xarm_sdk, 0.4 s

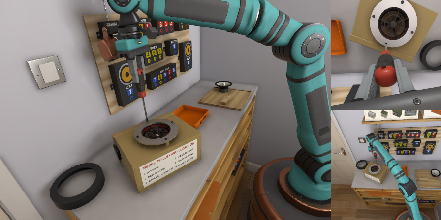R 716 359 1140, 0 -1 -100, -2 100 -1, 30. Camera 377 824 1301, 43 -78 -46, -90 -43 -10
arm.set_servo_cartesian([716.5, 358.5, 1139.9, -179.6, -0.2, -178.8])
arm.set_gripper_position(233)

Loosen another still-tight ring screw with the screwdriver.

arm.set_servo_cartesian([715.4, 359.3, 1137.4, -180.2, -0.3, -116.6])
arm.set_gripper_position(162)
